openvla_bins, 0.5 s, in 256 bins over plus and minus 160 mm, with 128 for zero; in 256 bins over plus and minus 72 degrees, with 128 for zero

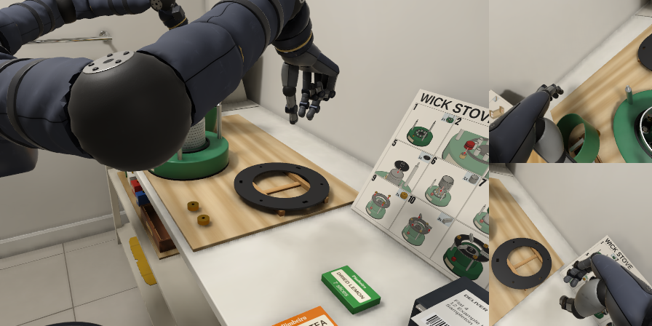R 99 -88 688, -2 90 44, 67 -32 67, 22, tips 15 28 125, 23 66 126, 6 66 126, -10 40 66, -22 39 60. L -140 -261 1137, -11 91 40, -91 7 -40, 96, tips 15 36 106, 21 -130 107, 4 -130 108, -13 -131 104, -31 -125 83. Base. Camera 479, 2 -90 -43

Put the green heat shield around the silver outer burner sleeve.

128 128 128 128 128 128 60 128 128 128 128 128 128 128 128 128 128 128 128 128 128 128 134 142 202 122 122 138 255 128 128 128 128 128 128 128 128 128 128 128 128 128 128 128 128 128 128
